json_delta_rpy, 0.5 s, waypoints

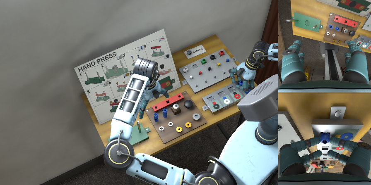R 380 -303 10, 11 36 -93, -97 24 -2, 17, tips 19 -16 109, 19 17 109, -19 14 108, -19 -14 108. L 466 120 244, 0 0 -100, 0 -100 0, 112, tips 19 66 131, 19 -66 131, -19 -66 131, -19 66 131. Base. Camera -139 514 1458, 47 -27 -84, -64 -77 -11

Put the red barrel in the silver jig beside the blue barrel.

{"right": {"position": {"x": 18.3, "y": -7.2, "z": 23.1}, "grip": 0.25, "thumb": {"thumb_x": 0.0, "thumb_y": -6.0, "thumb_z": 0.0}, "index": {"index_x": 0.0, "index_y": 4.8, "index_z": 0.0}, "middle": {"middle_x": 0.0, "middle_y": 7.4, "middle_z": 1.1}, "ring": {"ring_x": 0.0, "ring_y": -7.4, "ring_z": 1.1}}, "left": {"position": {"x": 0.1, "y": 0.0, "z": 0.0}, "rotation": {"roll": 0.0, "pitch": -0.1, "yaw": 0.0}}, "base": {"forward": -0.1, "left": 0.0, "turn_left": 0.0}}
